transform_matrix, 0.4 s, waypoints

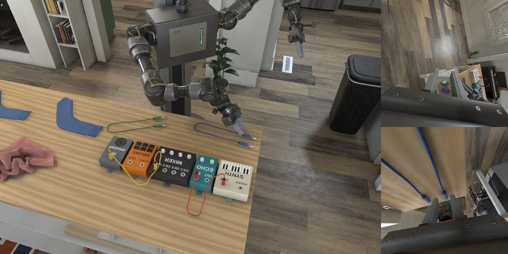R 661 53 40, 47 44 -77, -68 73 0, 28. L 485 468 251, 75 -19 -64, 30 -76 58, 28. Base. Camera 1459 -566 1058, -64 28 -71, 40 92 0
right matrix: -0.563 -0.681 0.469 0.661 -0.521 0.733 0.438 0.053 -0.642 0.002 -0.767 0.040; gripper: 0.028
left matrix: 0.592 0.304 0.746 0.485 0.624 -0.759 -0.186 0.468 0.510 0.576 -0.639 0.251; gripper: 0.028
base: 0.000 0.000 0.000

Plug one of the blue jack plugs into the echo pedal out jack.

right matrix: -0.562 -0.681 0.469 0.673 -0.526 0.732 0.433 0.068 -0.638 -0.003 -0.770 0.018
left matrix: 0.592 0.304 0.746 0.486 0.624 -0.759 -0.186 0.469 0.509 0.576 -0.639 0.250
base: 0.000 0.000 0.001
